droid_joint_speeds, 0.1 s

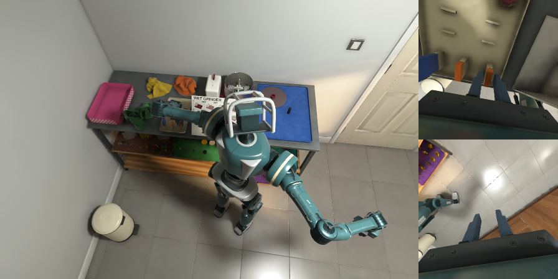R joints 81 120 -98 89 -85 74 -37, 150 -675 149, 0 0 -100, 10 -99 0, 33. L joints 66 129 -116 109 91 -44 11, 59 582 58, -1 0 -100, 56 -83 -1, 24. Torso joints 493. Base. Camera -551 -344 1578, 36 38 -85, 67 -74 -4

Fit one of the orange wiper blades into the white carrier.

[0.00, 0.00, 0.00, 0.01, 0.00, 0.00, 0.00, 0.70, 0.01, -0.01, -0.01, -0.01, 0.01, 0.00, -0.01, 1.00, 0.000, 0.000, 0.000, 0.00]
